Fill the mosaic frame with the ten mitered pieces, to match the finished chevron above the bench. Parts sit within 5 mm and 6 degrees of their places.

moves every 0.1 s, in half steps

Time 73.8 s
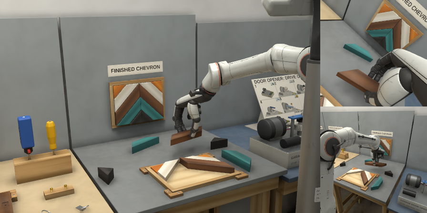C514 R524608575495600506437492578037t522536676i534595678m509595678r485560580l469559572e602528460

R474500380498466500500
R474502380500464502500
R476502380500464502500
R476502382500466500500
R476502386500466500500
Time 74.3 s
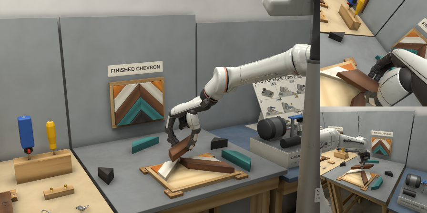C514 R517609542494600508416491553037t522536676i534595678m509595678r485560580l469559572e611526443

R476504396498468500500
R481508410498474500500
R487514436498482502500
R493522464498488502500
R498522486
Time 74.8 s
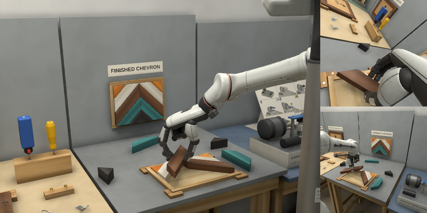C514 R512612522492599508406490534037t522536676i534595678m509595678r485560580l469559572e617527437

R500512496
hold
R502498500498500500500
hold
R502498500
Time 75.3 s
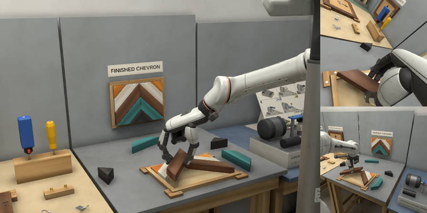C514 R512614521492599506406490533037t522536676i534595678m509595678r485560580l469559572e617527438

R502502500
R504512500
R504520500
R504520500
R502516504
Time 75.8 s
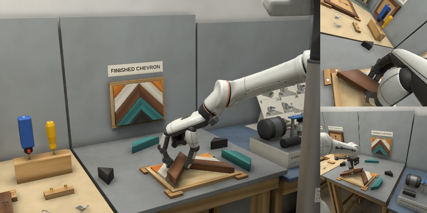C514 R512618521492599506406490533037t522536676i534595678m509595678r485560580l469559572e616526438

R502510512
R502504514
R502502510
R502504504
R502508500
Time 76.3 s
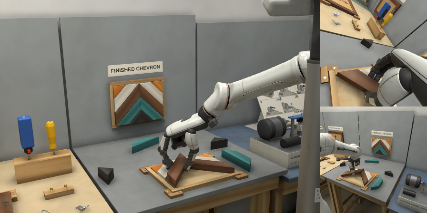C514 R512620524492599506406490533037t522537676i534595678m509595678r485560580l469559572e614526440

R502510500
R502510500
R502506500
hold
hold
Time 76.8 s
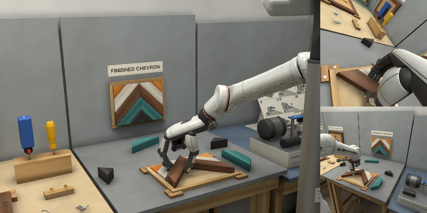C514 R512622524491599506406490533037t522536677i534595678m509595678r485560580l469559572e614526441

R500502500t501505499i500498499m500498499
R498502502t500501500i500500501m500499500
R496502502t500499500i500501500m500501500
R494500502t500499500i500503500m500502500
Rt500499500i500504500m500503500
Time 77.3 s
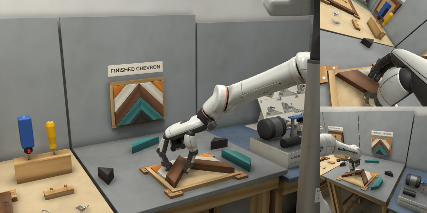C514 R511622524491599506406490533040t521534677i534595678m509596678r485560580l469559572e613526442

R498500500t500498500i500504500m500504500
R502498500t500495500i500508501m500505500r500500504l501498504
R504494498t500497500i500508501r500498505l500498504
R506480500r501496506l501498508
R512466502500498500500i500501500r500498507l501498506
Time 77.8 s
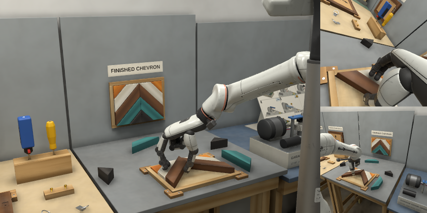C514 R511620524492599506406490533052t521530677i534604678m509602678r486558585l469557577e613526441

R532464513500490498500i500498500l501500504
R556472527500480496500r500501505l500500502
R579482539498470496500r500500503l500500502
R595488546496464494500r500500503l500500502
R603494552496462494500r500500502l501500502
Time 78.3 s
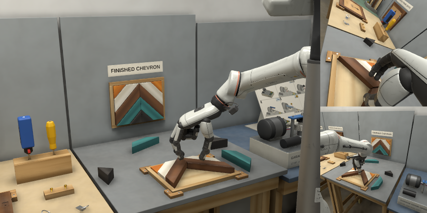C514 R527613532493600505401492512051t521530677i534602678m509602678r486557592l469556583e612526442

R605498552496460494500
R609502552496458492500l501499501
R607504552496460492500
R605508552496462494500
R599510548494464494500
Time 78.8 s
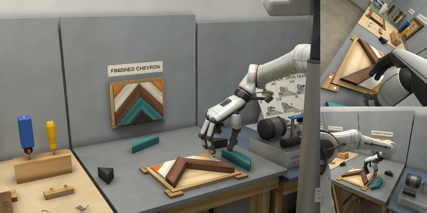C514 R555613546494600501403495475051t521530677i534602678m509602678r486557594l470555584e607527460

R587512543494470494500
R571512535496478494500
R552514525498484494500
R536512515
R520506508500496498500
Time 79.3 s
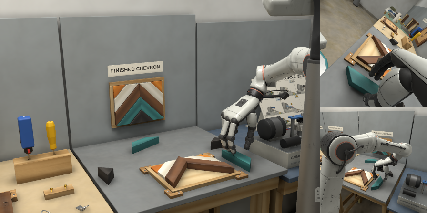C514 R573617554497600498410496457051t521530677i534602678m509602678r486557594l470555584e608531474

R508500500500498498500
R502500498
hold
hold
hold
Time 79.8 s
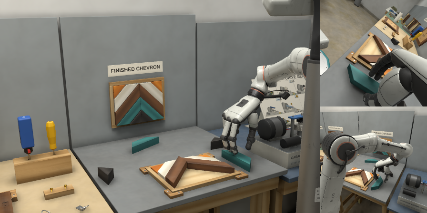C514 R573617554497600498410497457051t521530677i534602678m509602678r486557594l470555584e608531475

R496500490
R492502480
R490504478
R492508484500500502500
R498514490
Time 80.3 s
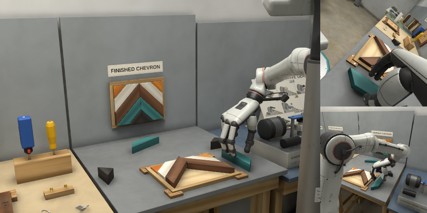C514 R571619551497600498410496457051t521530677i534602678m509602678r486557594l470555584e608530472

R500518496
R500518498
R502514498
R502506498
hold
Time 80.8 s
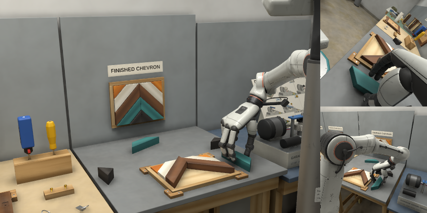C514 R571623550497600498410496457051t521530677i534602678m509602678r486557594l470555584e608530472

hold
Rt500504500i500496500m500497500
Rt500506500i500494500m500495500
Ri500494500
Rt500505500i500494500m500495500
Rt500501500i500497500m500495500
